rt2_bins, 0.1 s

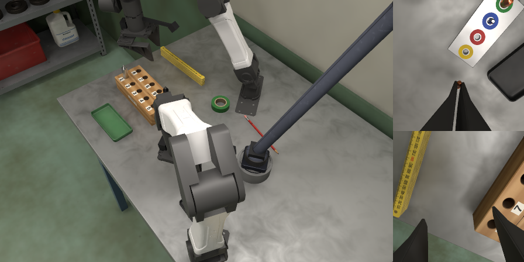R 398 -297 117, -6 -3 -100, -6 100 -3, 75. L 142 81 57, -8 -6 -99, 8 99 -7, 5. Camera 22 531 833, 17 -59 -79, -96 -27 0

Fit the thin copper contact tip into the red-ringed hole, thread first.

0 128 128 128 128 128 128 0 124 129 131 128 141 128 255
